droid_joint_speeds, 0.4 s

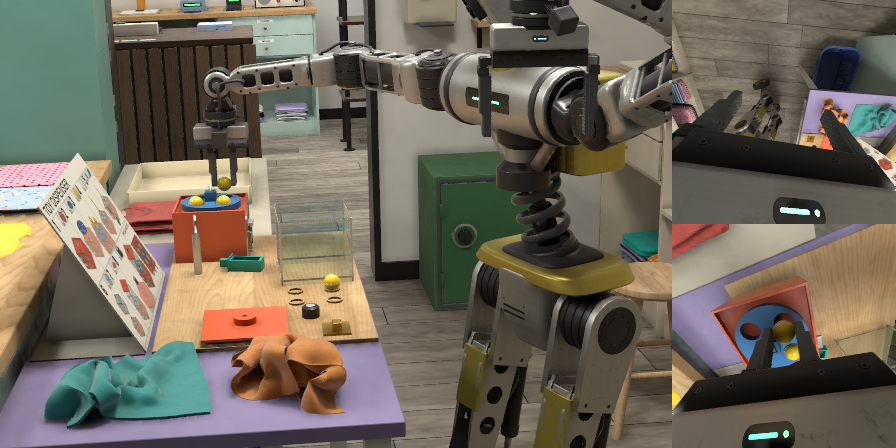R joints 79 90 -86 62 -87 84 91, 313 -672 160, 0 0 -100, -87 49 0, 30. L joints 169 66 -139 92 -63 115 -103, 340 420 444, 0 0 -100, 84 -54 0, 110. Torso joints 472. Base. Camera 1163 1461 697, -45 -85 -27, -88 47 -4

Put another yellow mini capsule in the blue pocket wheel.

[-0.11, -0.02, -0.08, -0.03, 0.09, -0.17, -0.01, 0.77, 0.00, 0.00, 0.00, 0.00, 0.00, 0.00, 0.00, 0.00, 0.000, 0.000, 0.000, 0.000]
